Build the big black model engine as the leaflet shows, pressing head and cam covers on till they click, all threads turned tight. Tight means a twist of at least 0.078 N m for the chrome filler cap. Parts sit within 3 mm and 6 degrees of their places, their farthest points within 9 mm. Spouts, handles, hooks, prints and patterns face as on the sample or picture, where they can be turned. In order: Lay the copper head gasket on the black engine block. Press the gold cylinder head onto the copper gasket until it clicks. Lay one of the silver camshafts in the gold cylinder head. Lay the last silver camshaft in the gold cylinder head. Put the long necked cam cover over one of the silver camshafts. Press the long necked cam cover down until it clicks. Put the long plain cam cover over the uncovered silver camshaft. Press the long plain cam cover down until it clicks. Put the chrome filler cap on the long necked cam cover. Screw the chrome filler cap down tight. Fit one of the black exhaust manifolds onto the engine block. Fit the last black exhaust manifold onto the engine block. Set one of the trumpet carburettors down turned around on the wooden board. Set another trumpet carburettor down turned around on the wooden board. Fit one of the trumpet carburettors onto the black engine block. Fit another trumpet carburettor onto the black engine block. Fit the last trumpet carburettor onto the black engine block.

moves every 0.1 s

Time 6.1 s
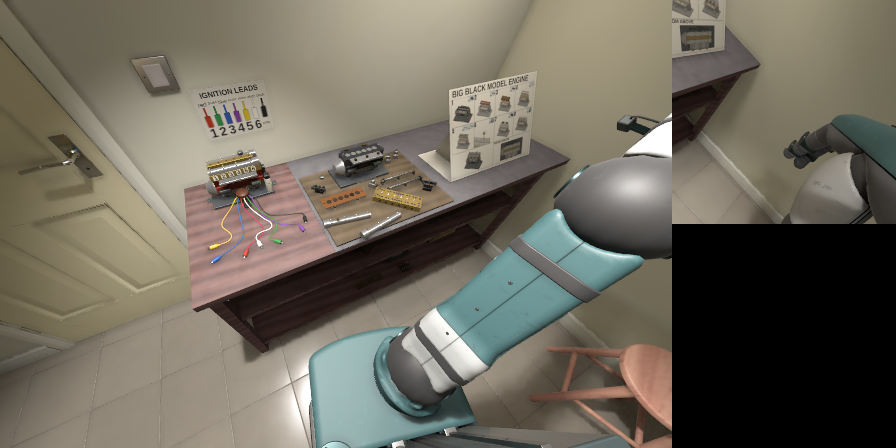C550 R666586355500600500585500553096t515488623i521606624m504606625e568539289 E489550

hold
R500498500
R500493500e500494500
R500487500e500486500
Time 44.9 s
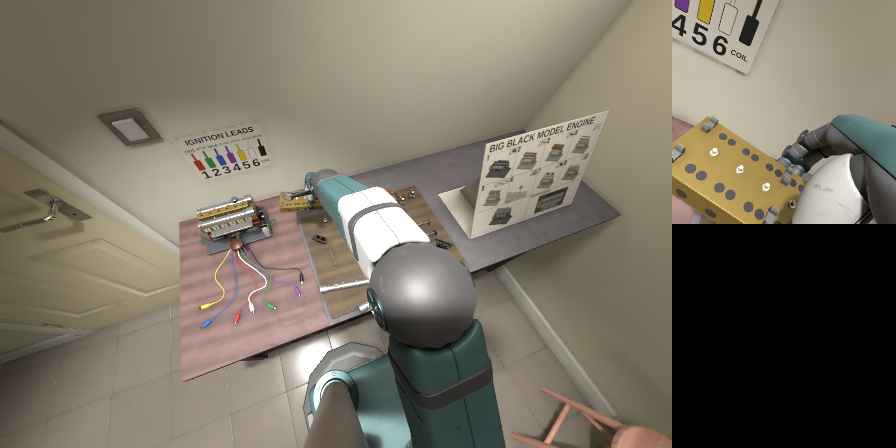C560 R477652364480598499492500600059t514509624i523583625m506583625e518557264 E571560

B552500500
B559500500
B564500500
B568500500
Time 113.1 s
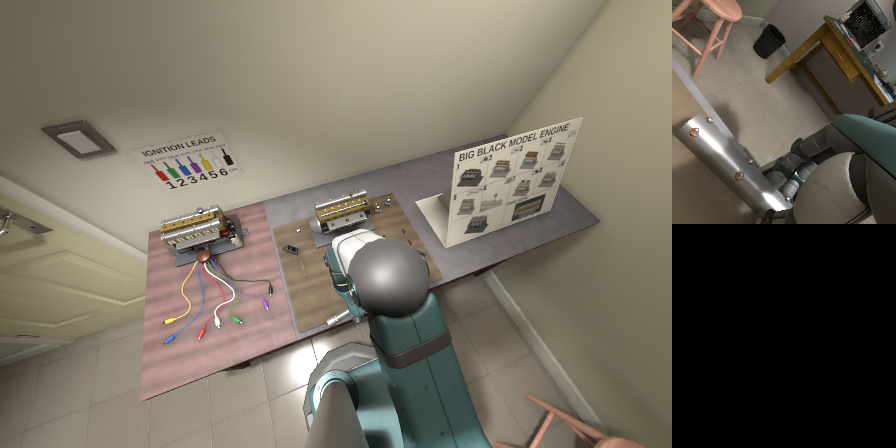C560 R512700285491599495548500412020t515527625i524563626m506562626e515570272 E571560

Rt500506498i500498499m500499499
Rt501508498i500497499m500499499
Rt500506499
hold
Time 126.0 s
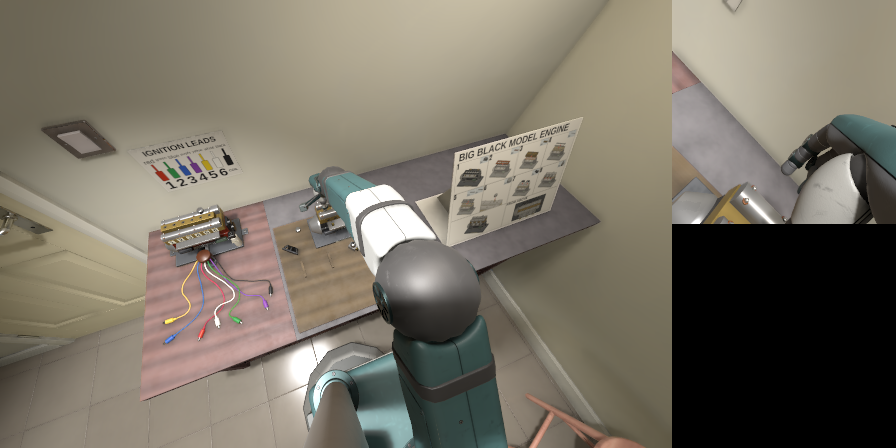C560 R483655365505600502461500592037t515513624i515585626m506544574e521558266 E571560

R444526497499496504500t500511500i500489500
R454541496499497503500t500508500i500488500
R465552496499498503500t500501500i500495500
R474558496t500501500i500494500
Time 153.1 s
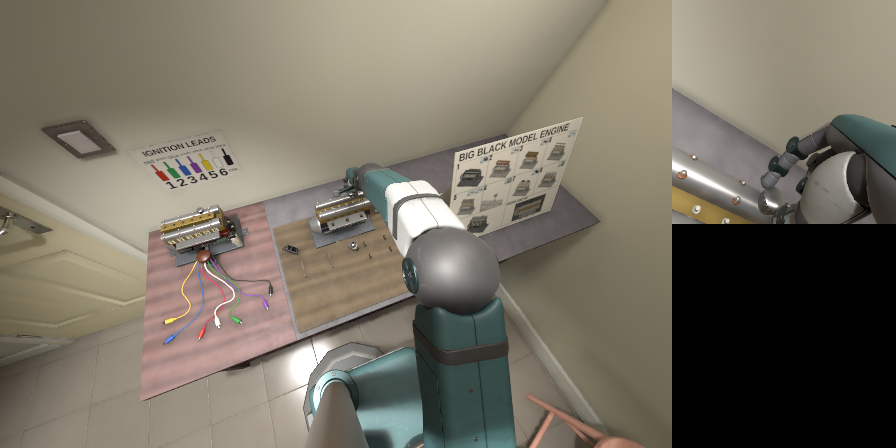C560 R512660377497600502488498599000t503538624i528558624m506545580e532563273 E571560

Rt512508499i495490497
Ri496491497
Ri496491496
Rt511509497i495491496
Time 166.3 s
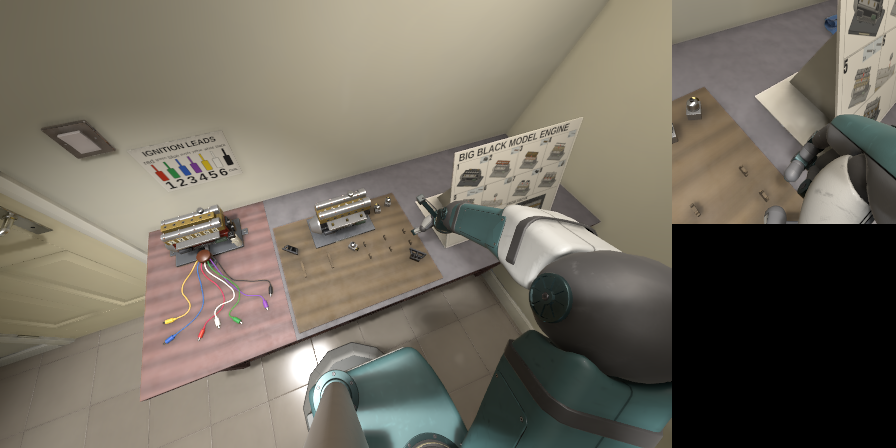C560 R569667341455589506576535555017t517524606i517568607m506544574e556548258 E571560

R546517448494534510500t500499499i501495499m500500499
R541518446495534510500t501500500i500498500m501500500
R538518445495534510500t501504500i500498500
R534517444495534509500t501504501i500499501m500500501
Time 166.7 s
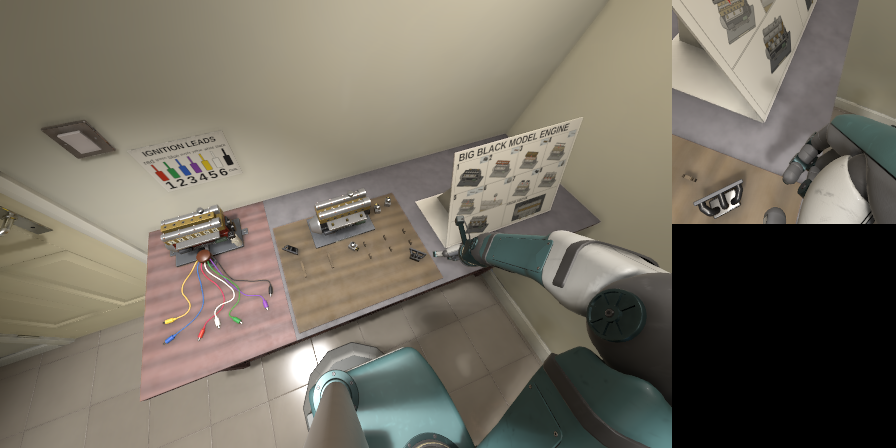C560 R585674320450583524586549511015t517524606i517565607m507544574e565546253 E571560

R530517443495535509500t500504500
R525517443495535509500t500500499
R522518443495535508500t500503498i501495498m500500498
R518518443495535508500t500499500i500499500m500500499
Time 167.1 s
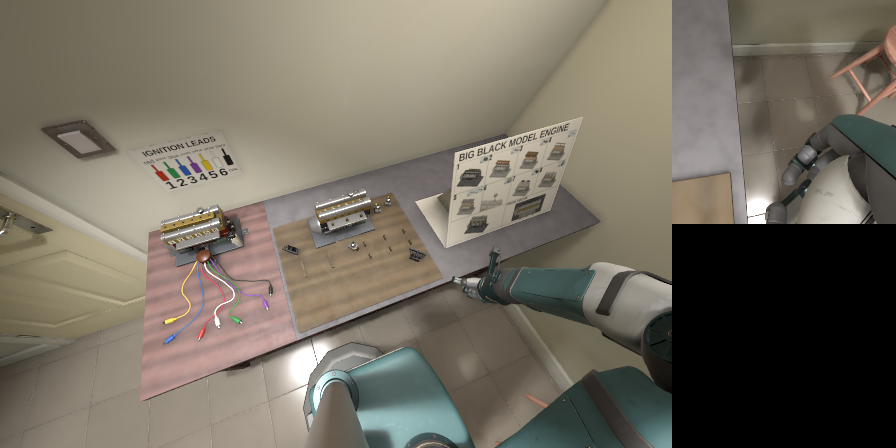C560 R596681297456579543573559466010t517528606i518564608m506544574e572545247 E571560

R514517443495535508500t500503499i500496498m500500499
R510516445495534507500t500501501i499502501m500500501
R506516449495532506500
R503513459496526505500t500500501
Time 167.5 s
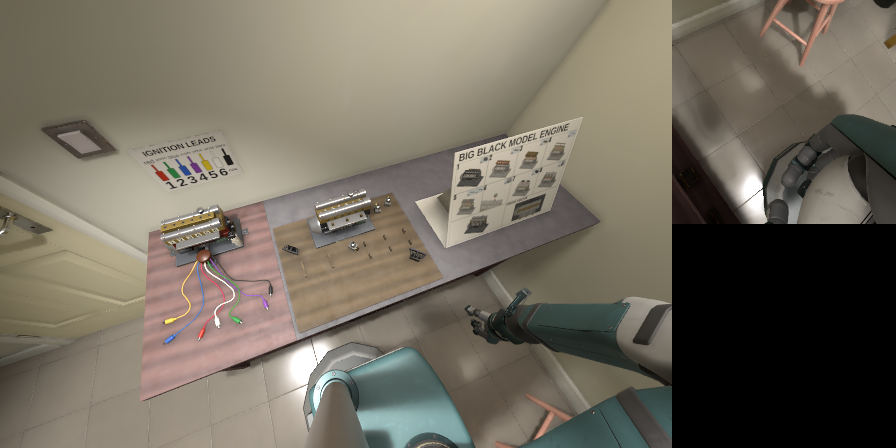C560 R601687276473579555541561433008t517530606i518563608m506543574e579546242 E571560

R501510471497519504500i500501500
R500506484498510502500
hold
hold
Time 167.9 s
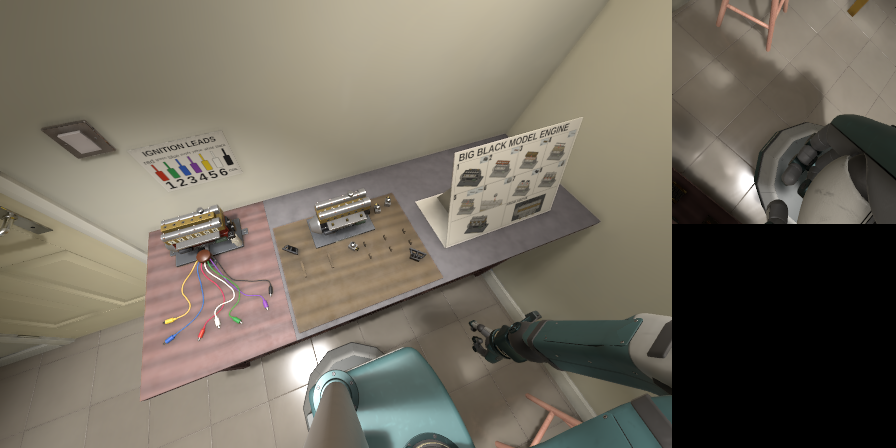C560 R601690267481580557526560425008t517530606i518564608m506544574e582546241 E571560

hold
hold
hold
B500500503
B501500510
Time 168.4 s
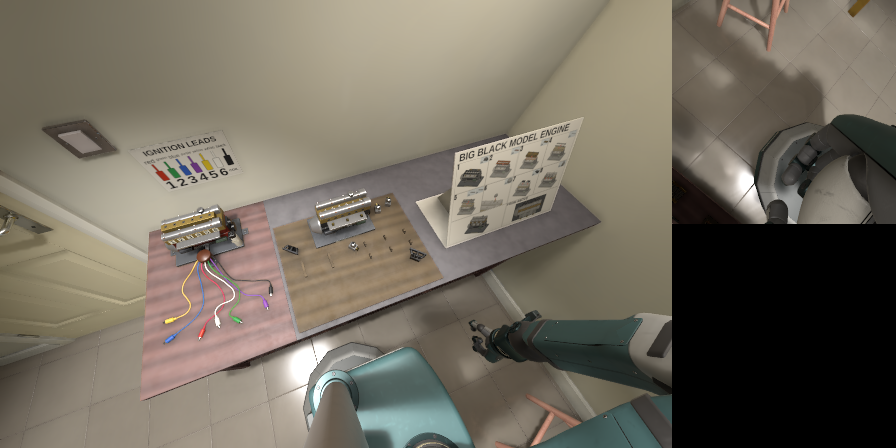C560 R601690268480580557527560425008t517530606i518564608m506544574e582546241 E571560

B501500519
B502500528
B502500536
B503500544
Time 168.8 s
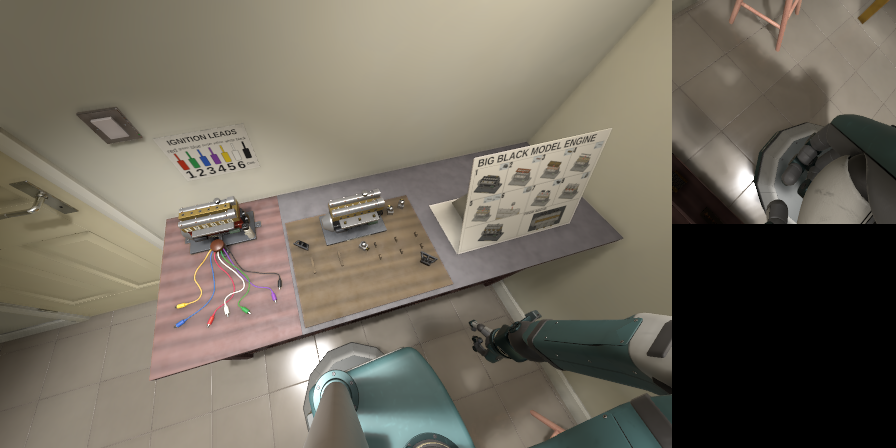C560 R601690268480580557527560425008t517530606i518564608m506544574e582546240 E571560

R499500500 B503500551
B504500558
B504500564
B504500570
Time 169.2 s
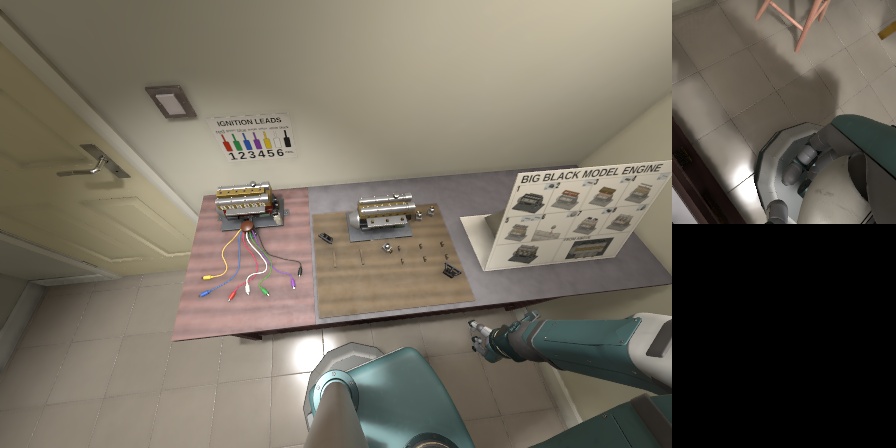C560 R601690268480580557527560425008t517530606i518564608m506544574e583546239 E571560

R500500501 B504500575
B505500579
B505500582
B506500584
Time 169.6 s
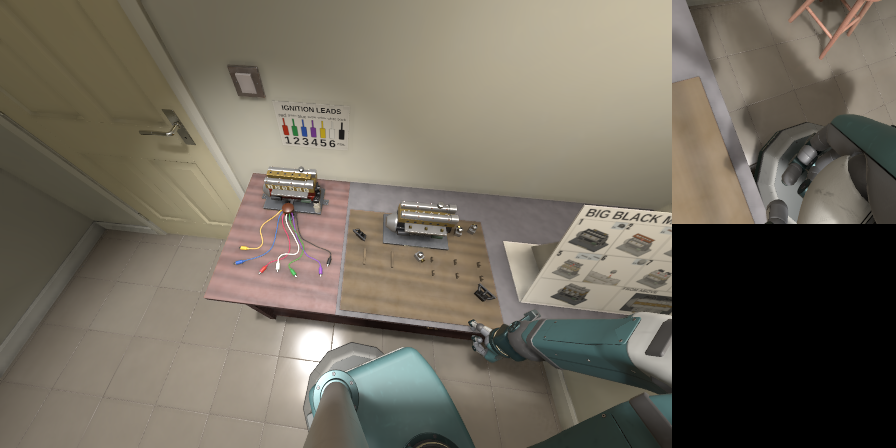C560 R601690268480580557527560425008t517530606i518564608m506544574e583546239 E571560

B506500586
B506500586
B505500587
B505500586
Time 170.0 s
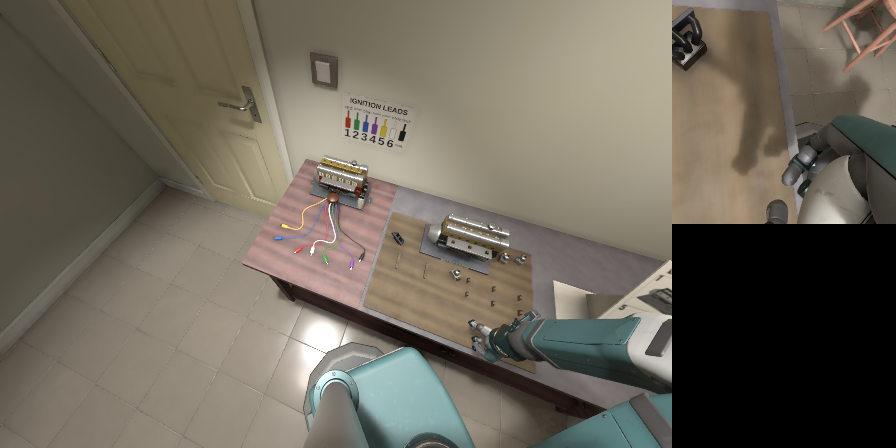C560 R601690268480580557527560425008t517530606i518564608m506544574e583546239 E571560

B505501584
B505500580
B505500576
B505500572
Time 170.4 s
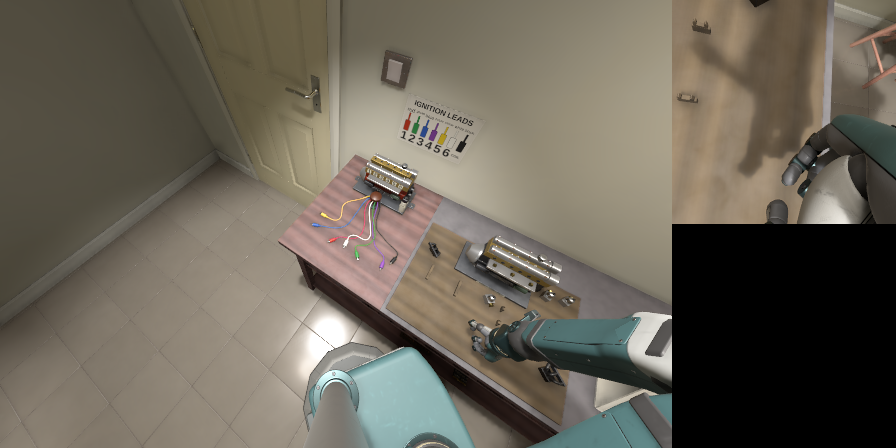C560 R601690268480580557527560425008t517530606i518564608m506544574e583546240 E571560

B505500567
B504500560
B503500553
R500499499 B503500546
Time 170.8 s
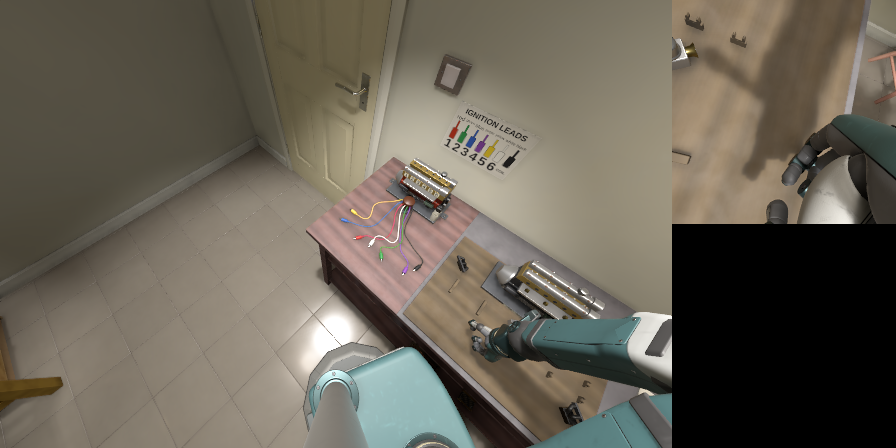C560 R601690268480580557527560425008t517530606i518564608m506544574e582546240 E571560

B503500539
R501500499 B502500531
B501500522
B501500513
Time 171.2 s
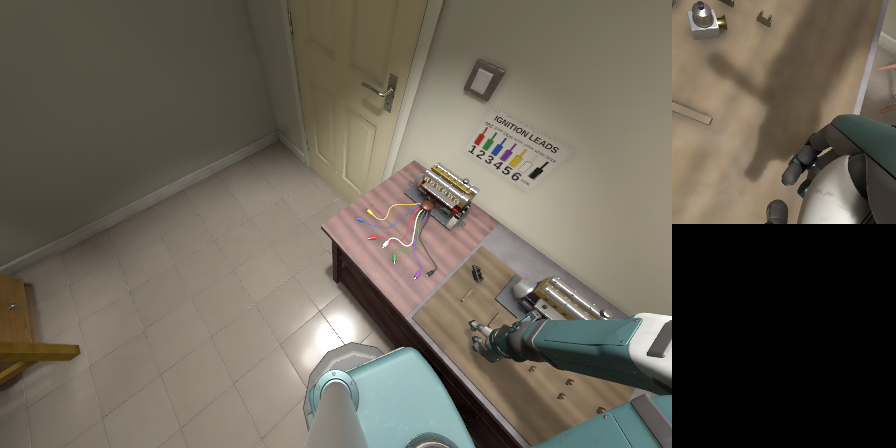C560 R601690268480580557527560425008t517530606i518564608m506544574e582546241 E571560

B501500505
hold
hold
hold
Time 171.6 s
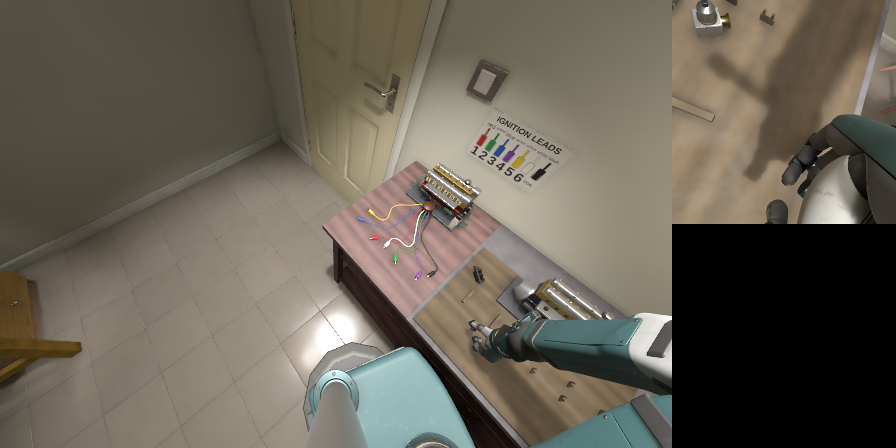C560 R601690268480580557527560425008t517530606i518564608m506544574e582546241 E571560

E498500
E484500
E458500
E426500
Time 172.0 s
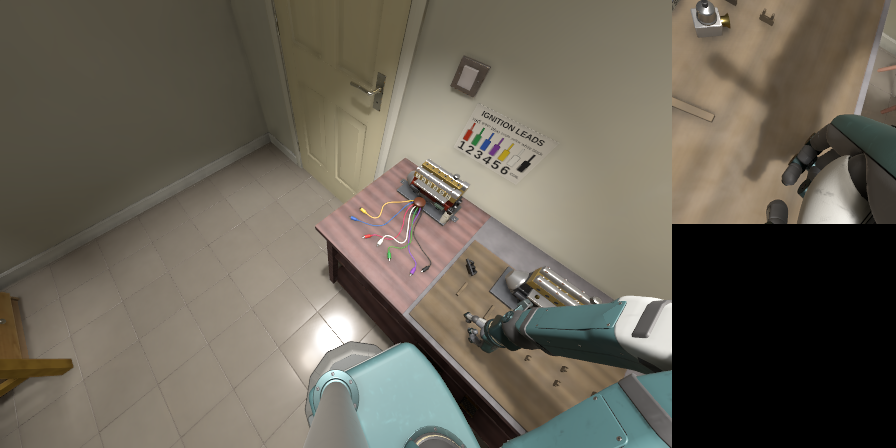C560 R598690277475580555533560428008t517530606i518564608m506544574e581546248 E565560

E394500
E367500
E349500
E341500
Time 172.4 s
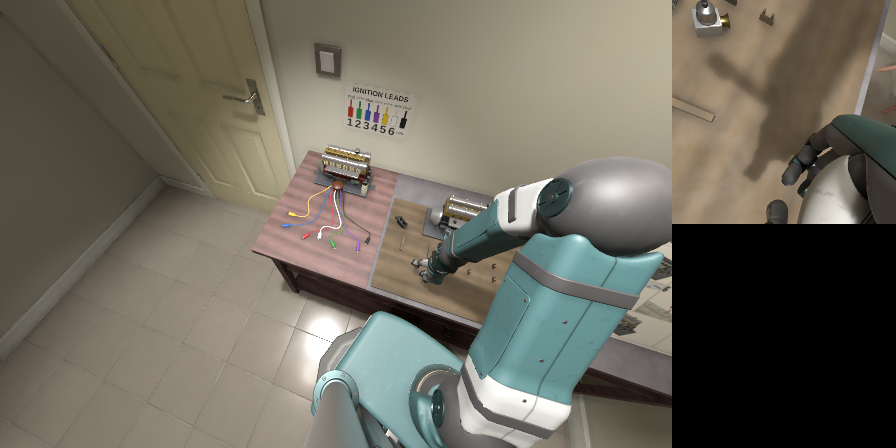C560 R561690322450580534566560456008t517530606i518564608m506544574e562546289 E534560

E343500
E354500
E376500
E405500
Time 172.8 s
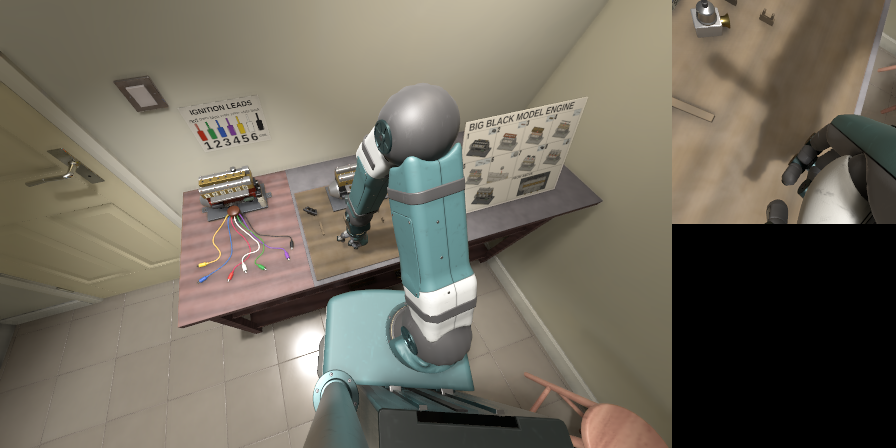C560 R501690341440580500580560501008t517530606i518564608m506544574e520546314 E500560

E441500
hold
hold
hold
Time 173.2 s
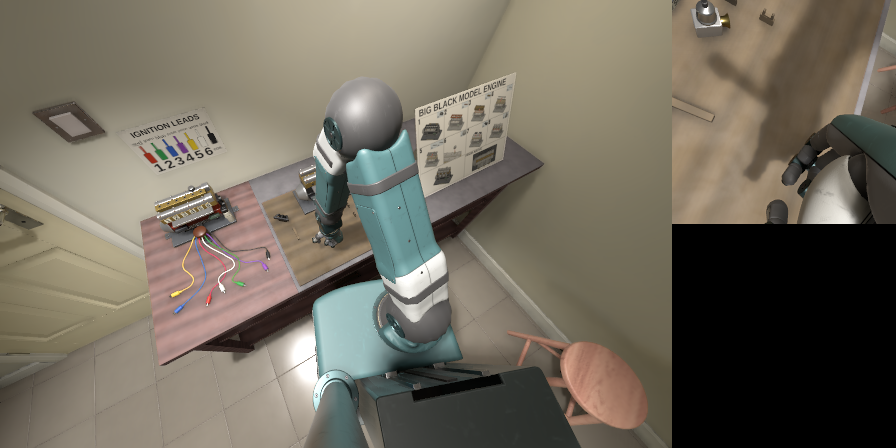C560 R485690340440580491579560513008t517530606i518564608m506544574e508546317 E491560

hold
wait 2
R507500509500503500500
R515500519500507500500
R526500530500512500500
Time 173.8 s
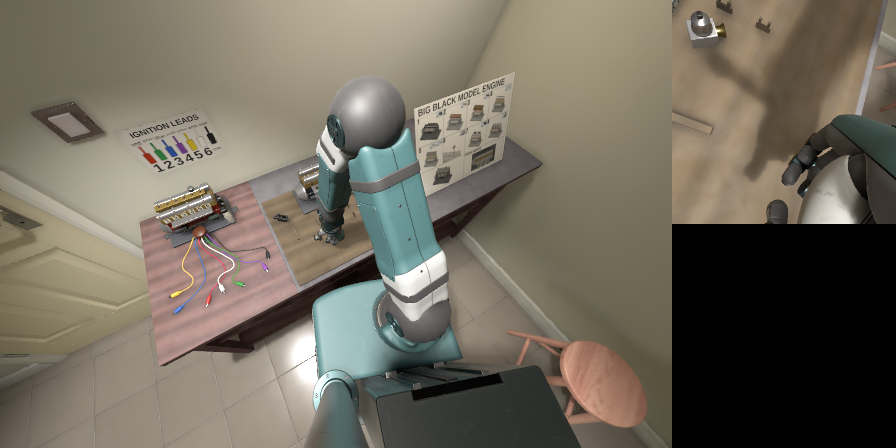C560 R488690344440580494579560509008t517530606i518564608m506544574e510547319 E491560

R534500536500515500500
R541500539500517500500
R545500538500517500500
R549500535500517500500
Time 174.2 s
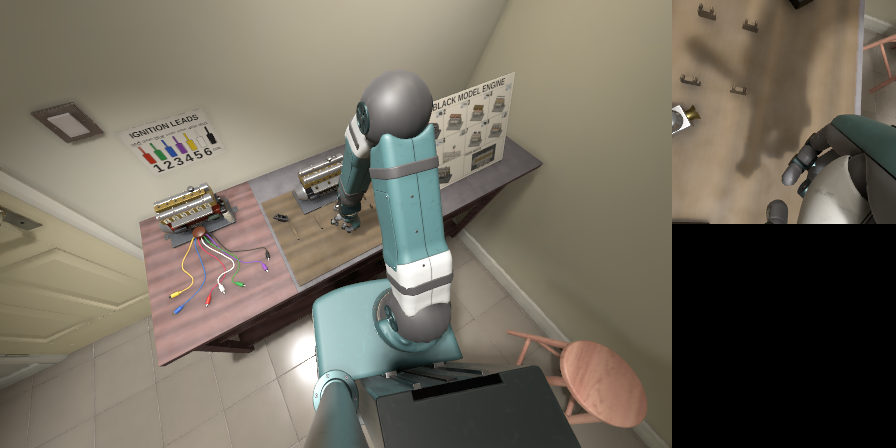C560 R503690360440580507579560491008t517530606i518564608m506544574e521548325 E491560

R551500532500517500500
R553500528500517500500
R555500525500517500500
R556500521500516500500
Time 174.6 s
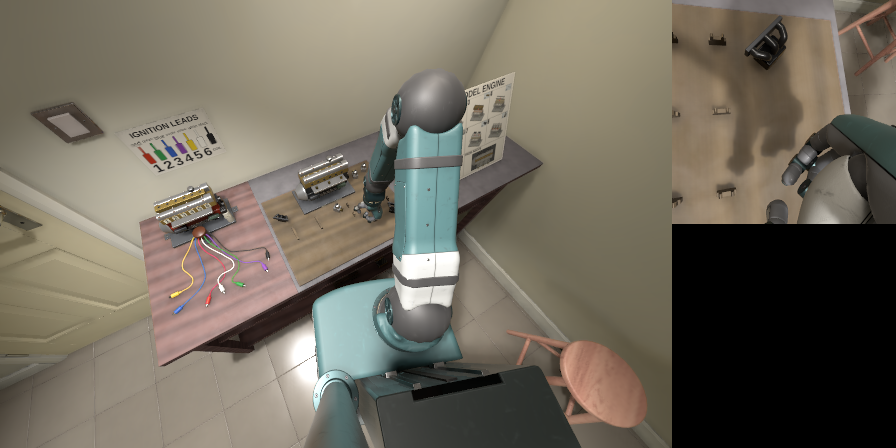C560 R526690373444580521575560472008t517530606i518564608m506544574e534551330 E491560

R557500518500516500500
R558500514500516500500
R559500511501516500500
R557500507501515500500
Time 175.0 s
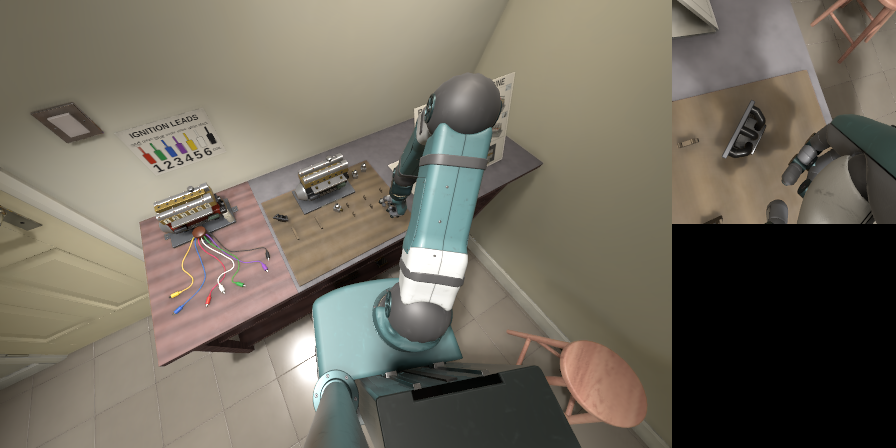C560 R550690380450580533566560455008t517530606i518564608m506544574e548553331 E491560

R553500504500513500500
R542500501500510500500
R530500500500508500500
R515500500
